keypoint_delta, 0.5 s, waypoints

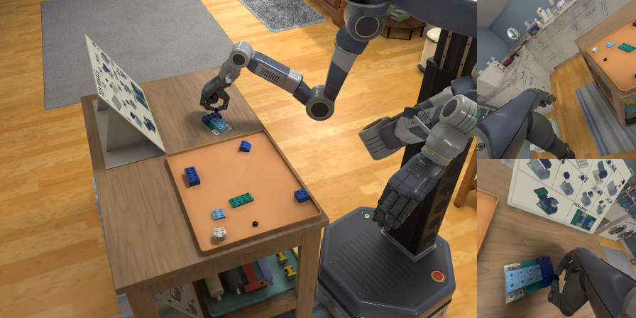R -119 887 1283, 9 100 -1, -97 9 22, 4, tips 18 33 106, 18 59 108, 7 44 64, -10 42 57, -22 42 52. L 317 740 673, 0 100 0, 85 0 53, 96, tips 15 12 123, 21 -106 124, 4 -106 125, -13 -107 122, -28 -104 102. Camera 920, -3 65 76, 100 5 0

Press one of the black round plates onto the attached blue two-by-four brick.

R500500500495500500504500498t500503498i501496498m500500501r500500500l500500500 L500500500t500500500
